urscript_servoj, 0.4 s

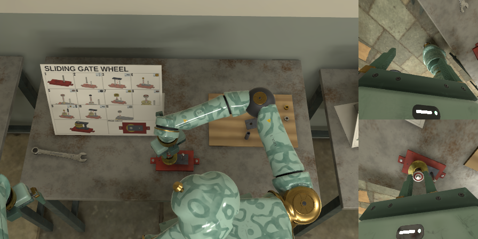R joints 110 8 -104 98 -109 92 -134, 434 22 931, 0 0 -100, 25 -97 0, 28. L joints 29 139 -22 110 164 -96 40, 319 486 1142, 0 0 -100, 23 -97 0, 110. Torso joints 277. Base. Camera -62 150 2222, 42 -14 -90, -33 -95 0
servoj([1.9139, 0.1440, -1.8068, 1.7052, -1.9054, 1.5978, -2.3416]) # right
rq_move(189) # right
servoj([0.5109, 2.4312, -0.3825, 1.9257, 2.8617, -1.6676, 0.6984]) # left
rq_move(0) # left
set_torso([0.277])
set_base([0.000, 0.000, 0.0000])

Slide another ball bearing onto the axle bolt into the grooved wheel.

servoj([1.8956, 0.1432, -1.8183, 1.7047, -1.9191, 1.5815, -2.3312]) # right
rq_move(255) # right
set_base([0.000, 0.000, 0.0002])
